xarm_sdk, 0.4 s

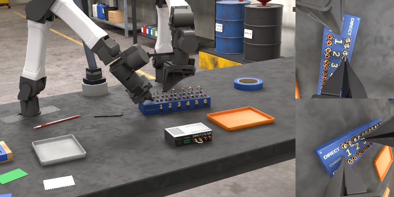R 333 20 51, 17 62 -76, 43 65 63, 0. L 331 83 70, -3 -14 -99, -92 38 -2, 2. Camera 1482 -882 517, -75 58 -30, 62 78 -3
right.set_servo_cartesian([332.8, 19.9, 51.1, 140.5, -9.2, 153.6])
right.set_gripper_position(0)
left.set_servo_cartesian([331.2, 82.7, 69.8, -178.8, -7.9, -112.8])
left.set_gripper_position(27)

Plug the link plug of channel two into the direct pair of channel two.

right.set_servo_cartesian([332.8, 19.9, 51.1, 140.7, -9.2, 153.5])
left.set_servo_cartesian([331.3, 82.6, 65.5, -178.9, -7.8, -112.7])
left.set_gripper_position(0)
